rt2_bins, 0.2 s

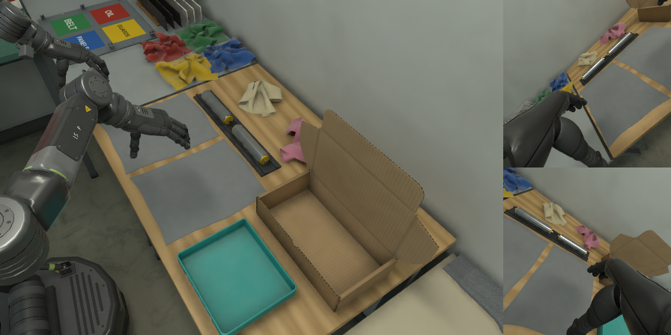R 543 -123 194, 0 0 -100, 100 0 0, 96, tips 15 -12 123, 21 106 124, 4 106 125, -13 107 122, -28 104 102. L 424 204 188, 0 0 -100, -100 0 0, 96, tips 15 12 123, 21 -106 124, 4 -106 125, -13 -107 122, -28 -104 102. Base. Camera 477 -782 841, 27 59 -76, 91 -42 0

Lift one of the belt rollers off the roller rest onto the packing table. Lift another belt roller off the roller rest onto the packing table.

0 125 128 129 128 127 128 0 128 128 128 128 128 128 128 128 128 128 128 128 128 128 128 125 128 129 128 128 128 0 128 128 128 128 128 128 128 128 128 128 128 128 128 128 128 146 122 133
